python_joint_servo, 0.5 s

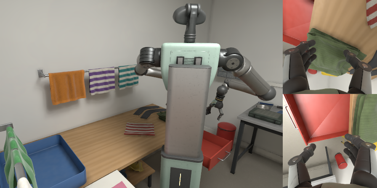R joints 18 52 -33 113 -83 -36 76, 416 -269 955, 12 13 -98, 66 73 18, 79, tips 0 -49 145, 23 47 147, 0 47 147, -23 47 147. L joints 67 24 -92 92 -72 -21 45, 482 60 951, 4 -10 -99, 31 95 -8, 76, tips 0 48 145, 23 -46 147, 0 -46 147, -23 -46 147. Torso joints 936. Base. Camera -989 62 1550, 93 19 -30, 20 -98 1
right.servo_j([0.312, 0.904, -0.581, 1.964, -1.452, -0.620, 1.327])
right.gripper.move(0.079)
right.move_thumb(0.000, -0.049, 0.145)
right.move_index(0.023, 0.047, 0.147)
right.move_middle(0.000, 0.047, 0.147)
right.move_ring(-0.023, 0.047, 0.147)
left.servo_j([1.167, 0.426, -1.610, 1.605, -1.258, -0.366, 0.790])
left.gripper.move(0.076)
left.move_thumb(0.000, 0.048, 0.145)
left.move_index(0.023, -0.046, 0.147)
left.move_middle(0.000, -0.046, 0.147)
left.move_ring(-0.023, -0.046, 0.147)
torso.move(0.936)
base.move(0.000, 0.000, 0.000)

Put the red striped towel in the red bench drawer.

right.servo_j([0.804, 0.720, -1.100, 1.748, -1.455, -0.559, 1.516])
right.gripper.move(0.085)
right.move_thumb(0.000, -0.053, 0.145)
right.move_index(0.023, 0.050, 0.147)
right.move_middle(0.000, 0.050, 0.147)
right.move_ring(-0.023, 0.051, 0.147)
left.servo_j([1.240, 0.389, -1.733, 1.639, -1.250, -0.297, 0.708])
left.gripper.move(0.082)
left.move_thumb(0.000, 0.050, 0.145)
left.move_index(0.023, -0.050, 0.147)
left.move_middle(0.000, -0.050, 0.147)
left.move_ring(-0.023, -0.050, 0.147)
